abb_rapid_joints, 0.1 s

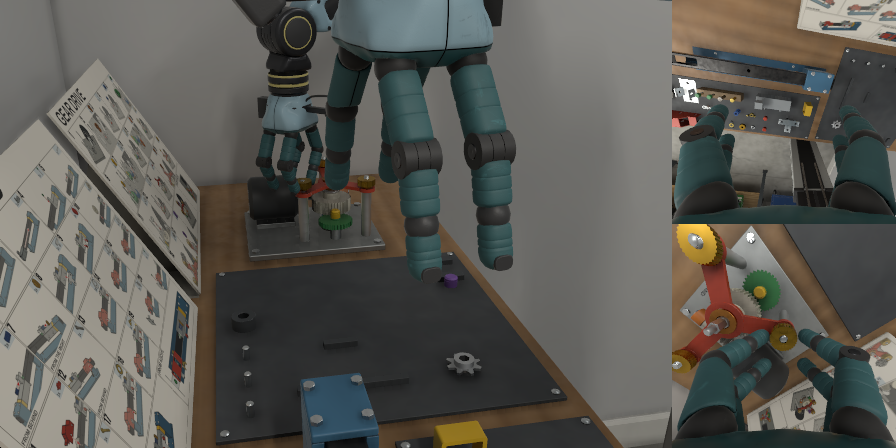R joints 28 75 -54 91 75 -66 -29, 405 -452 960, 0 0 -100, 73 69 0, 29, tips 18 -23 131, 19 23 131, -19 23 131, -19 -23 131. L joints 73 40 -70 98 -102 100 -35, 489 163 1156, 0 0 -100, 0 -100 0, 112, tips 19 66 131, 19 -66 131, -19 -66 131, -19 66 131. Torso joints 899. Base. Camera 627 473 1286, -28 -88 -39, -95 31 -2
T_ROB_R: MoveAbsJ [27.9,74.8,-53.8,91.2,74.7,-65.6,-28.6], vmax, fine, tool0;
T_ROB_R: g_MoveTo 29.2;
T_ROB_R: Set_thumb [18.4,-22.7,131.0];
T_ROB_R: Set_index [18.6,22.7,131.2];
T_ROB_R: Set_middle [-18.6,23.1,130.9];
T_ROB_R: Set_ring [-18.6,-22.8,130.8];
T_ROB_L: MoveAbsJ [72.6,40.1,-69.8,98.1,-102.1,100.3,-35.4], vmax, fine, tool0;
T_ROB_L: g_MoveTo 111.7;
T_ROB_L: Set_thumb [18.6,66.1,131.0];
T_ROB_L: Set_index [18.6,-66.1,131.0];
T_ROB_L: Set_middle [-18.6,-66.1,131.0];
T_ROB_L: Set_ring [-18.6,66.2,131.0];
Set_torso [899.0];
Set_base [0.0,0.0,0.0];

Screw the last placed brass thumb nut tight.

T_ROB_R: MoveAbsJ [31.9,73.8,-57.7,91.2,74.6,-66.1,-63.7], vmax, fine, tool0;
T_ROB_R: g_MoveTo 29.0;
T_ROB_R: Set_thumb [18.4,-22.5,131.0];
T_ROB_R: Set_index [18.6,22.6,131.3];
T_ROB_R: Set_middle [-18.6,23.2,130.8];
T_ROB_R: Set_ring [-18.6,-22.9,130.8];
